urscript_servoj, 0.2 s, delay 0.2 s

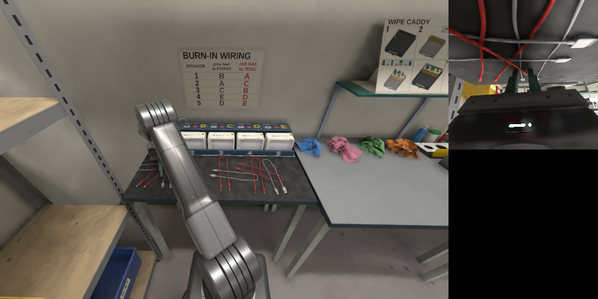R joints -38 63 50 17 104 24, 483 330 16, -63 -14 -77, 21 -98 0, 19. Torso joints 368. Base. Head 3 38. Camera -82 7 623, 79 4 -62, 5 -100 0
servoj([-0.6631, 1.0915, 0.8777, 0.2885, 1.8083, 0.4272])
rq_move(210)
set_torso([0.368])
set_base([0.000, 0.000, 0.0000])
set_head([0.0522, 0.6623])

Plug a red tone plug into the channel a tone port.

servoj([-0.6641, 1.0927, 0.8751, 0.2893, 1.8104, 0.4289])
rq_move(246)
set_base([0.000, 0.000, 0.0003])
